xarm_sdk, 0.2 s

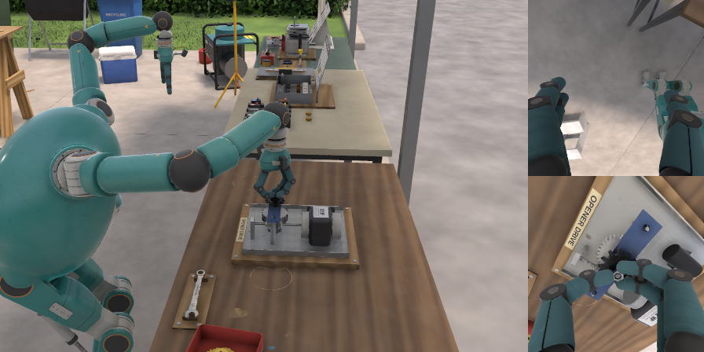R 571 -266 126, 0 1 -100, 93 37 0, 2, tips 0 -11 129, 12 9 130, -12 7 130. L 349 498 238, 0 0 -100, 0 -100 0, 126, tips 0 75 145, 12 -74 147, -12 -74 147. Base. Camera 241 -1543 829, 21 88 -44, 97 -23 0
right.set_servo_cartesian([571.2, -266.2, 126.4, -180.0, -0.4, 111.6])
right.set_gripper_position(12)
right.move_thumb(0.0, -10.9, 128.9)
right.move_index(11.5, 8.9, 129.6)
right.move_middle(-11.5, 6.9, 130.2)
left.set_servo_cartesian([348.8, 498.1, 237.5, -180.0, 0.0, 0.0])
left.set_gripper_position(850)
left.move_thumb(0.0, 75.1, 145.4)
left.move_index(11.5, -74.1, 146.5)
left.move_middle(-11.5, -74.1, 146.5)
base.move(0.0, 0.0, 0.0)

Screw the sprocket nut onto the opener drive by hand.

right.set_servo_cartesian([571.8, -264.1, 126.5, -180.0, -0.5, 83.7])
right.set_gripper_position(0)
right.move_thumb(0.0, -6.5, 126.5)
right.move_index(11.5, 6.0, 128.2)
right.move_middle(-11.5, 5.0, 128.6)
left.set_servo_cartesian([348.9, 498.5, 237.5, -180.0, 0.0, 0.0])
